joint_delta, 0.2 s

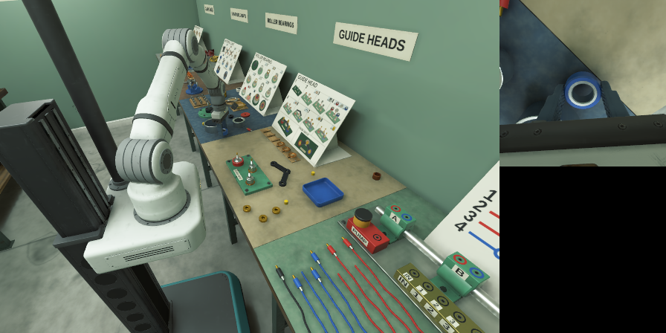R joints -67 54 81 -1 44 98, 315 581 30, 1 0 -100, -51 -86 0, 49. Torso joints 568. Base. Camera 222 -574 637, 15 79 -59, 97 -23 -6

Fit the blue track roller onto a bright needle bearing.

R500461502501538494489
